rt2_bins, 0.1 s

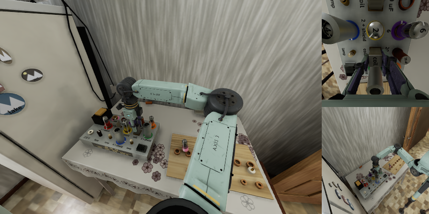R 572 299 111, 1 -1 -100, 100 9 1, 31. Base. Head 20 38. Camera 235 28 567, 74 27 -61, 34 -94 0

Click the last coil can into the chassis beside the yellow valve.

0 128 128 132 128 128 127 168 128 128 128 128 128
